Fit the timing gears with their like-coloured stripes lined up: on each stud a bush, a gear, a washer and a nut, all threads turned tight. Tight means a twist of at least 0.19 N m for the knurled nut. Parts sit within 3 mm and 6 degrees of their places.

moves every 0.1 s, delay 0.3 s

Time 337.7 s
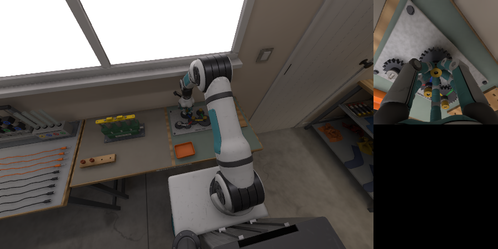C556 R499702414500600502598500482020t500483646i518494647m512515647r490515647l484495646e518570341 E488556

R501499500500501500500
hold
hold
R501499500501501500500t500510495i486506493m491487492r509487492l513503493
Rt500504499i495502498m497495498r503495498l505501498
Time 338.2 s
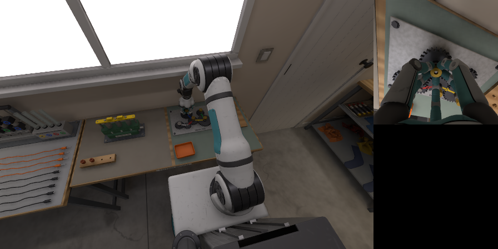C556 R499702414500600502593501463020t500483646i518494647m511515647r490515647l484495646e518570341 E488556

R501499500500495500500t500499500i501500500m500501500r500501500l499500500
R501499500500485500500
R501500500500469500500t500499499m500500499r500500499
R501499499500456500500i501499499m501500499r500500499l500500499
R501499499501450499500t500497499i503499499m502502499r499502499l498500499
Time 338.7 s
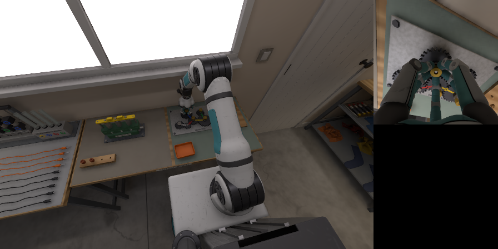C556 R499702414500600502596501472024t500481647i519494647m512517648r488516648l482494647e518569340 E488556

R501499499501449499500t500495500i505498500m504504500r497505499l495499500
R501499499500449499500i504499500m503503500l494498500
R501499500500449499500m501502500r498502500l496499501
R501499499500448499500l499499500
R501499499500448499500r500499500
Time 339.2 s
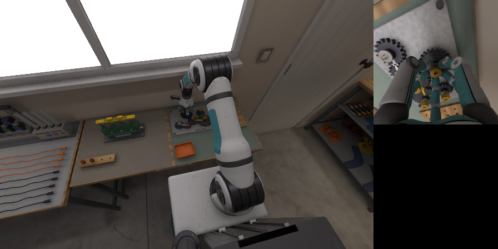C556 R499702414500600502580499560032t500476646i523493646m515520647r486520647l478493646e518569340 E488556

R501499499500449499500l501500500
R501499499501449499500
R501499499501449499500
R501499499500449499500
R501499499500449499500
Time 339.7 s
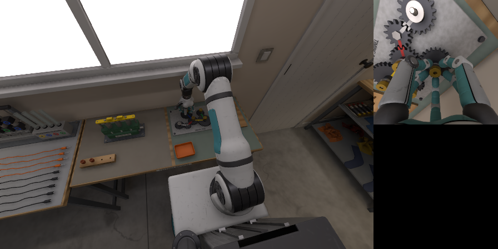C556 R499702414499600502494498600033t500476647i524492646m514520647r485520647l477492647e518569340 E488556

R502499500500449499500
R501499500501449499500
R501499499501449499500
R501499499501448498500
R501499499500448498500
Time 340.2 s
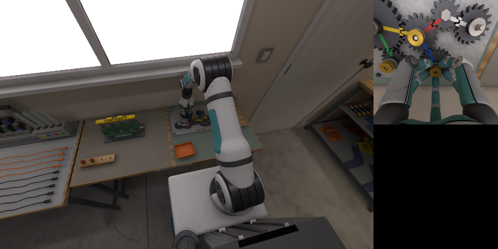C556 R499702414499600502414498550033t500476647i524492646m514520647r485520647l477492647e518569340 E488556

R501499499500449499500
R501499499500449499500
R501499499501449499500
R501499499501449499500
R501499499500449499500
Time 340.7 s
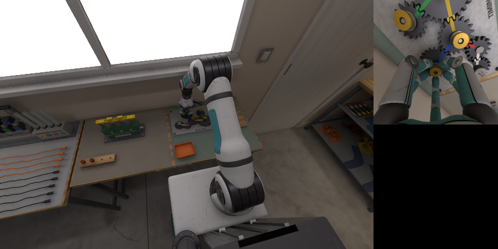C556 R499702414500600502410501456033t500476647i524492646m514520647r485520647l477492647e518569340 E488556

R501499499500450499500
R501499500500455499500
R501499500500464499500
R501499499500479500500
hold
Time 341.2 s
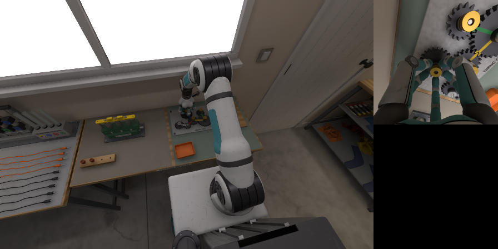C556 R499702414500600502483502401033t500476647i524492646m514520647r485520647l477492647e518570340 E488556

hold
hold
R501499499501501500500t500503500i497501500m498497500r503497500l504501500
R501499499501503500500t500505500i496501500m497495500r503496500l505502500
R501498499500509500500i496501500r503496500l505502500
R502498499500516501500t500505500i496501500m497495500r503496500l505502500
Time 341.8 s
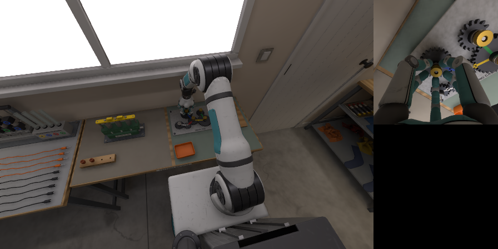C556 R499702414499600502502502400033t500476647i524493646m514520647r485520647l477492647e518569340 E488556

R501499499500530501500t500505500i496501500m496495500r503496500l505502500
R501499499499544501500t500500499i495502500m499499499r504495500l501500500
R501500499499550501500t500503498i497501498m496496497r503496497l505501497
R501500499500551501500t500509495i490504494m491490493r506491493l512503493
R501500499500551501500t500514493i484506490m488486490r510486489l518505489
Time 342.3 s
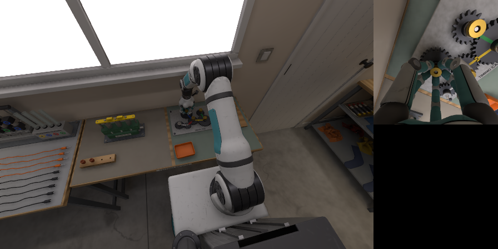C556 R499702414500600502465502406023t500481648i519493647m512515648r489516648l482495648e518569340 E488556

R501499499500551501500t500514493i483507490m487485489r511485489l519505489
R501499499500551502500
R501499499500551502500l519505489
R501499499500551501500
R500499499500551501500
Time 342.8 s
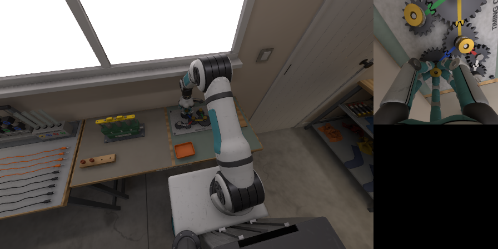C556 R499702414500600502403500476020t500482646i518494646m511514647r490514646l483495647e518569340 E488556

R500499499500551502500
R500499499500550502500
R500499499500551502500
R500499499500551502500
R500499499500551502500
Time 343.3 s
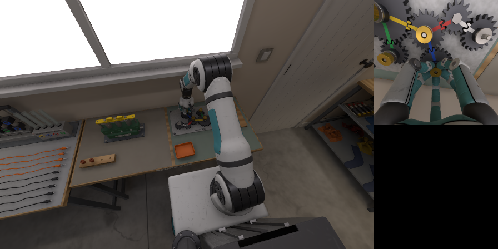C556 R499703414500600503426498567020t500482646i517494646m511514647r490514646l483495647e518569340 E488556

R500499499499551501500
R500499499500551501500r510484489
R500499499500551502500
R500499499500551502500
R500499500500551501500
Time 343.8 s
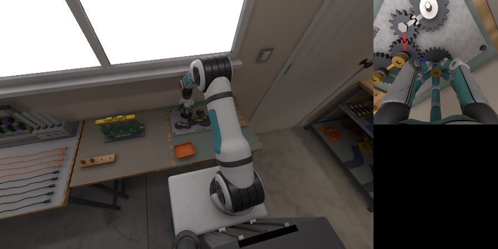C556 R499703413500600502514498599020t500482646i517494646m511514647r490515646l483495646e518570340 E488556

R500499500501551501500
R500499500501551502500
R500499500500551502500
R500499500500549501500
R500499500501544501500
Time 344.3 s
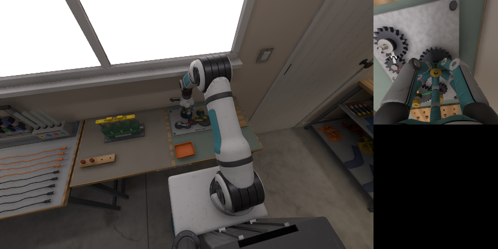C556 R499703414500600502590499543020t500482646i517494646m511515647r489514646l483495646e518570341 E488556

R500499500501536501500
R501499500500521501500
hold
R500499500501501500500
hold
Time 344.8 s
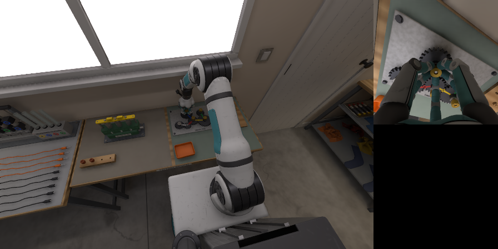C556 R499703414500600502594501466020t500482646i517494646m512514647r489514646l483495646e518570341 E488556

hold
R501499500500501500500t500509495i488505493m490488492r508488492l514503492
Rt500503499i496502498m496496498r503496498l505501498
R501499500500495500500t500499500i501500500m500501500r499500500l499500500
R501499500501485500500r499500500
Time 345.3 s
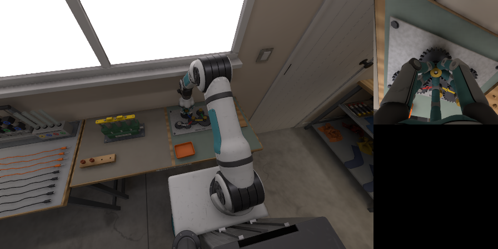C556 R499703414500600502593501463020t500482646i517494646m512514647r490515646l483495646e518570341 E488556

R501499500501470500500m500500499r500500499
R501499499500456499500t500499499i501499499m501500499r500500499l500500499
R501499499500450499500t500497499i503499499m502502499r500502499l498499499
R501499499500449499500t500495500i504498500m503503500r499504500l496499500
R501499499500448499500t500497501m503503500r499504500l496499500
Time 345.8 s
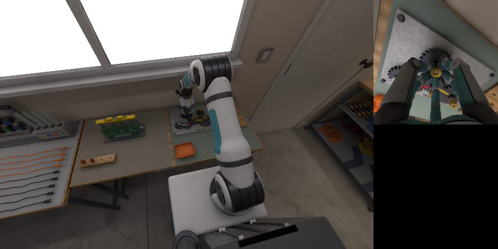C556 R499703414500600502600500495024t500481646i519494646m512517647r487516647l481495647e518570341 E488556

R501499499500448499500i501500500r499502500l497499500
R501499499501449499500t500499500i501500501m500501500
R501499499501449499500r499500500
R501499499500449499500l500499500
R501499500500449499500
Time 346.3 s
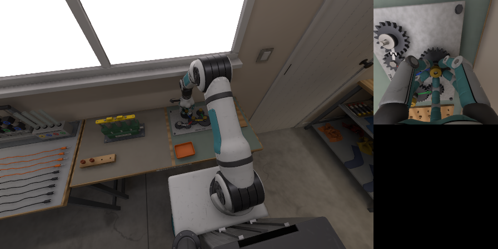C556 R499703414500600502559498581032t500476647i522492646m515519647r486520646l477493646e518569340 E488556

R501499500500452499500
R501499499500457499500
R501499499500469499500
R501499499500486500500
hold
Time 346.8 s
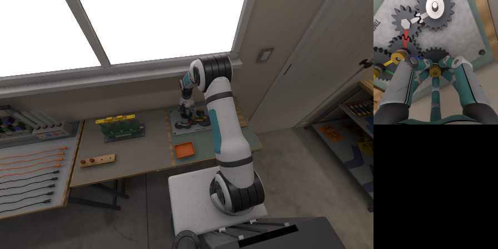C556 R499703414499600502469498595033t500476646i523492647m515520647r486520646l477493646e518570340 E488556

hold
R501499499500502500500t500501500i498501500m498499500r501499500l501500500
R501499499500504500500t500504500i495502500m497496500r503496500l504501500
R501499499500508500500i495502500m497496500
R502499499500516500500t500504500i495502500m497495500r503496500l504501500
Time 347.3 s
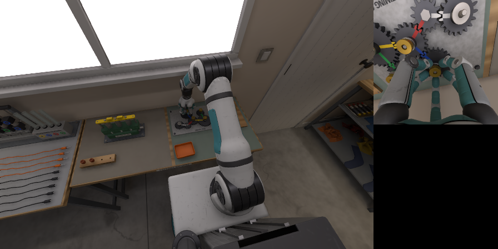C556 R499703414499600502451498587033t500476646i523492647m515520647r486520646l477493646e518570340 E488556

R501499500500531501500t500504500i495502500m497495500r503496500l504501500
R501499499500544501500t500504500i494502500m497495500r500499500l504502500
R501499499500545501500t500502499i496501498m497497498r502497498l504501498
R501499499500540501500t500507495i488504492m492491492r506489493l512503493
R502499500500534501500t500510494i486507490m488489490r510485490l516503491
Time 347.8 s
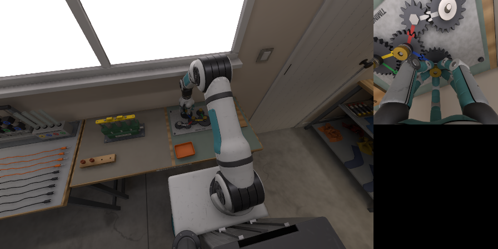C556 R499703414500600502486498599023t500480647i518494648m512515648r489516647l480494647e518570340 E488556

R502499499500530501500t500509495m487490491r508485491l516502491
R501498499500528501500i486509491r508485491l516501491
R501498499500527501500t500510495i485509490m484490490r508483490l518501490
R501498499500527501500t500512493i483510488m483489488r509481488l520501488
R501498499500527501500i482511488m482488488r509480488l521501488
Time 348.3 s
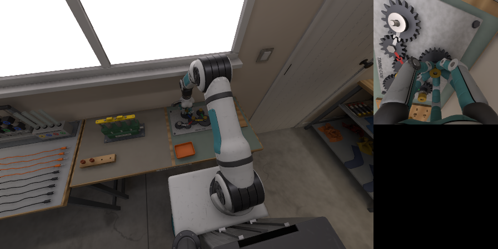C557 R499703413500600502553498585020t500482645i516493646m513512646r490516646l481496646e518570340 E488556

R501498499500528501500l522500488
R501498499500528501500i483512488m481489488r508480488
R501498499500527500500
R501498499500526500500i483514488m480490488r505478488l522499488
R501498499500518501500
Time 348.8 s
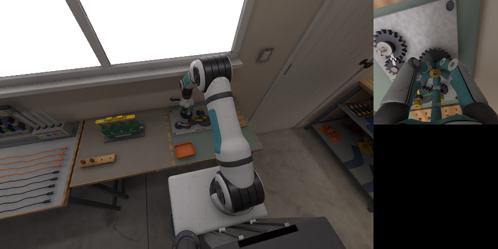C557 R499703414499600502588500548020t500482645i515492646m513512646r492517646l481496646e518570340 E488556

Ri485516488m478491488r503477488l522498488
hold
R501499499500500500500i486517488m478492488r502476488l522497488
Rr501475488l523496488
Ri487518488r501475487
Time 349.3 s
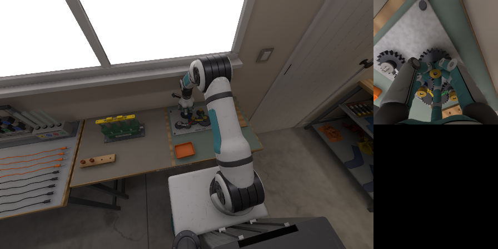C557 R499703414499600502598500519020t500483645i514492646m513511646r493518646l481496646e518570340 E488556

hold
Ri487517489m478492488r501474487l523497487
Rt500507497i490508494m487493493r503483492l515501493
Rt500502499i497498499m498498499r501496499l504501498
Rt500500499i500497501m502499500r501501500l500501500
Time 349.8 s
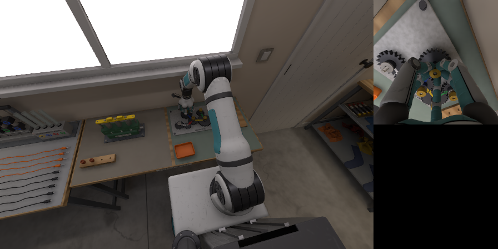C557 R499703414500600502598500520019t500482645i516498645m511512646r492517646l481493646e518570341 E488556

Rt500500499i500497500m501500500r500501500
Ri500497500m501501500r499501500l500500499
Rt500500499i500497499m500501499l499499499
R501499499t500497500i502495499m501503499r497502499l497498499
Rt500496500i502495499m502504499r496503499l496498500
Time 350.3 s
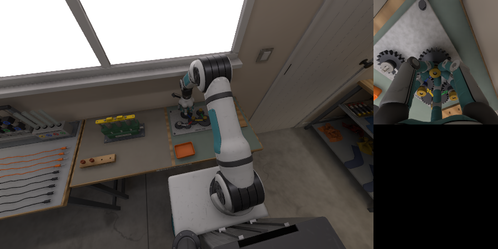C556 R499703414500600502598500519023t500480645i518497646m513513647r492519647l480494647e518570341 E488556

Ri502495499l497499500
Rt500499500i503498500m502504500r497501500
R501497499501500500500t500499501i504500501m500503501r498500501
R501492499503500501500t500499501m500503501r498499501l500500501
R503487499504499501500t500498501i503501501r498499501
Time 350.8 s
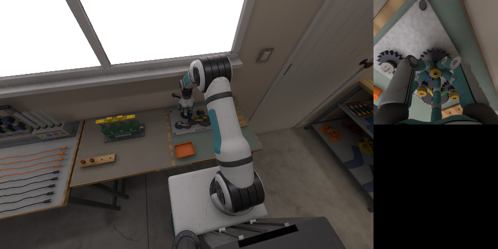C556 R499703414500600502598500519031t500477645i520491645m515517645r488522646l476492646e518570341 E488556

R510484500503497500500
R520485501501492500500
R533489504500484499500
R544494505499476498500
R550497505499469498500
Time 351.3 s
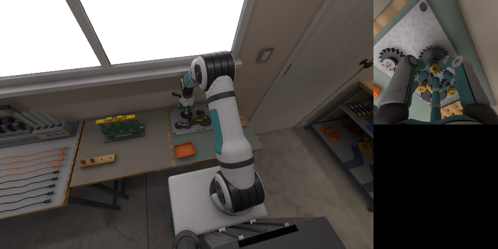C556 R502697414499600507597499523034t500475646i524492646m515520646r485521647l476492647e521564337 E488556

R551498506499465498500
R551499506499462498500
R551500506499461498500
R551500506499462498500
R551499506499462498500
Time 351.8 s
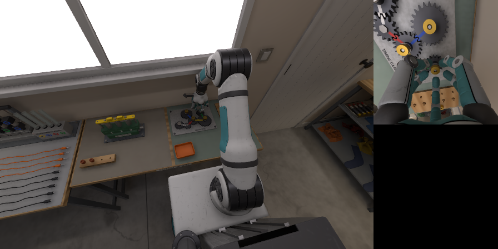C556 R526695417499600505571498570035t500475646i524492646m515520646r485521647l476492647e534564339 E488556

R551499505499462498500
R551499505499462499500
R551499506499461499500
R550499506499461499500
R550499506500462499500
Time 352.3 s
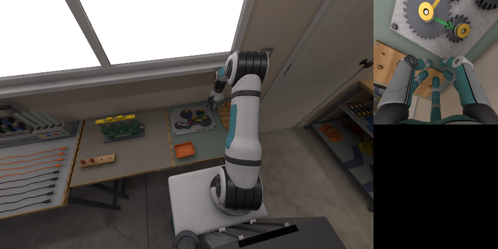C556 R555695420499600501506499600035t500475646i524492646m515520646r485521647l476492647e547568341 E488556

R549500505500463499500
R545501504500466499500
R538503504500472499500
R525504502501481500500
R513503501501489500500
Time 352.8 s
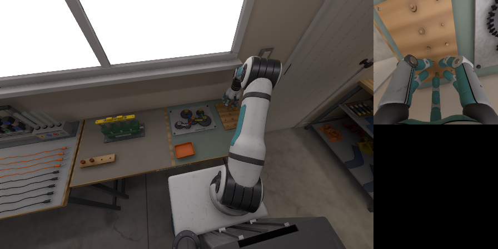C556 R582696423499600500438500579035t500475646i524492646m515520646r485521647l476492647e560576343 E488556

R505501500500495499500
hold
hold
hold
hold
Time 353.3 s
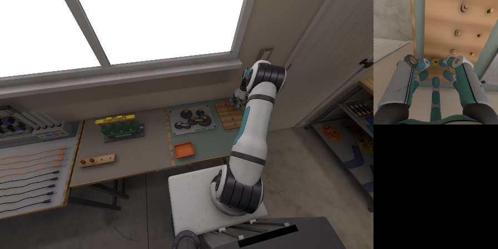C556 R592698424500600500420500560035t500475646i524492646m515520646r485521647l476492647e563580344 E488556

hold
R498499499
hold
hold
hold
R499504499
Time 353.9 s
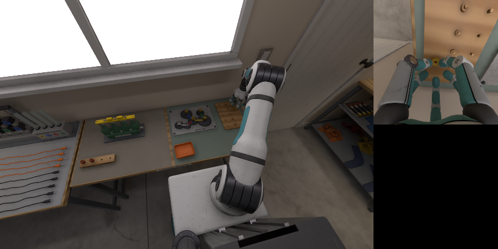C556 R592698424500600500420500560035t500475646i524492646m515520646r485521647l476492647e563579344 E488556

R499510499
R499516500
R500519501
R500518500
R500516499
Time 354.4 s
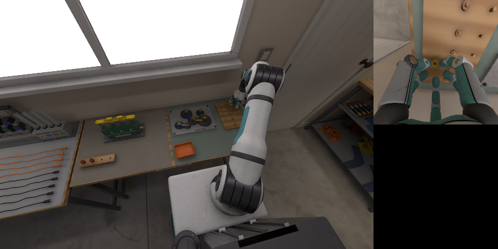C556 R591702425500600500420500560035t500475646i524492646m515520646r485521647l476492647e563582345 E488556

R500512499
R499508499
R499503499
hold
R500499499
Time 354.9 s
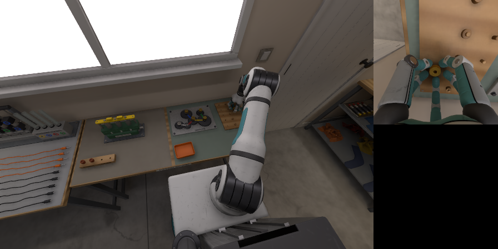C556 R591710425500600500420500560035t500475646i524492646m515520646r485521647l476492647e564588347 E488556

hold
Rt500501501i499501501m499500501r501498500l502501500
Rt500504501i496502501m497497501r503495500l505502500
Rt500505500i496502500m497497500l505502500
Rt500506500i494502500m496495500r503495500l506502500
Rt500506500i494502500m496495500r504495500l506502500
Rt500505500r504495500l506502500
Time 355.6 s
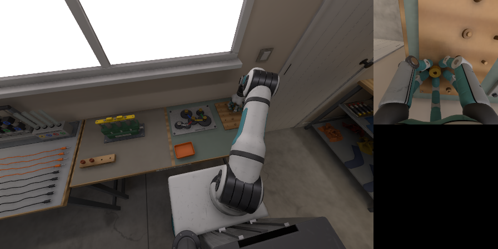C556 R591711425500600500420500560028t500478647i521493647m514518647r487518647l479493647e564588347 E488556

Rt500503499i496501498m497497498r503496498l505501498
Rt500507495i489503493m493491493r507490493l511503493
Rt500512493i483505489m489485489r510485489l517505489
Rt500514492i481506488m488484488r511484488l519506488
Rm489485490
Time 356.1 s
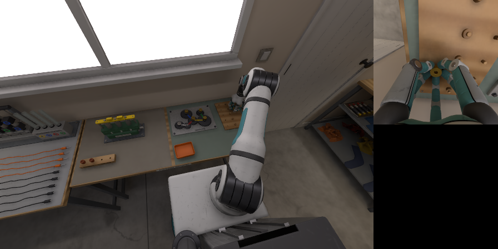C556 R591711425500600500420500560022t500481647i518494647m511515647r489515648l483494648e564588347 E488556

Rt500513493l518506489
Ri482506490
hold
hold
R500493499
R499486498500499500500
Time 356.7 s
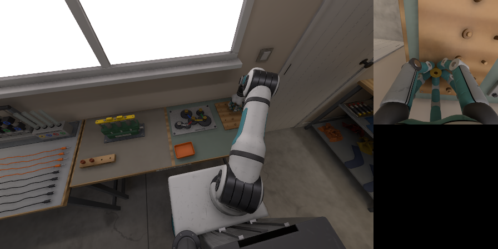C556 R591711425500600500420500560020t500482647i518494646m511515646r490514647l483494647e564588347 E488556

R494476497500495500500
R487469495501490500500
R477471491501485500500
R468478488500480500500
R459487485499474500500
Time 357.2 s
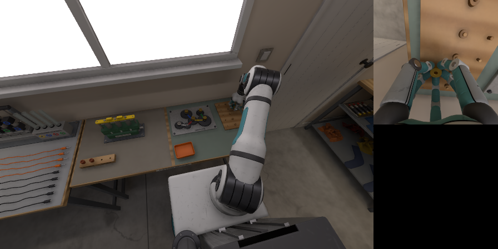C557 R590704424500600500417500556020t500482647i518494647m511515646r490514646l483494647e562580344 E488556

R454494483499470500500
R453497482500469500500
R453498482500469500500
R453499482500469501500i482507489m490485490
R453499483500470501500
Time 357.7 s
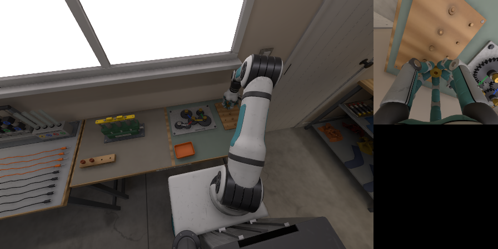C556 R569696417500600500401500512020t500482647i518494647m511515646r490514646l483494647e551567340 E488556

R453499483500470500500
R453499482500469500500
R453499482500469500500
R453499483500469500500
R453499483499469501500
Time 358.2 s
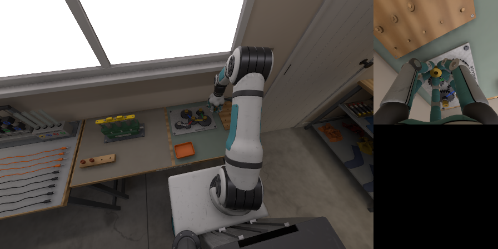C556 R543695408500600500411500454020t500482647i518494647m511515646r490514646l483494647e538560336 E488556

R454498483499470501500
R454499483500470500500
R454499482500469500500
R453499482500470501500
R454499483500471501500
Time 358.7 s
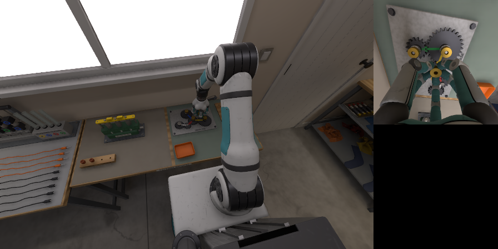C556 R516695400500600500453500412020t500482647i518494647m511515646r490514646l483494647e525557332 E488556

R459501484500475501500
R465503486500481501500
R476504490500487501500
R487504495500492500500
R495502498
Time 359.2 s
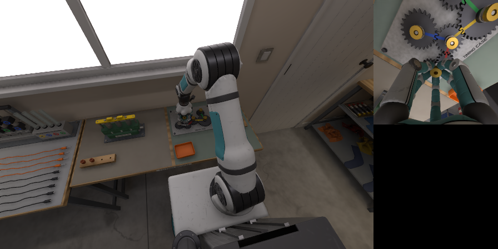C556 R491696391500600500504500400020t500482647i518494647m511515646r490514646l483494647e514556328 E488556

R500500499500499501500
Ri482506489m491485490r510486490
hold
hold
hold
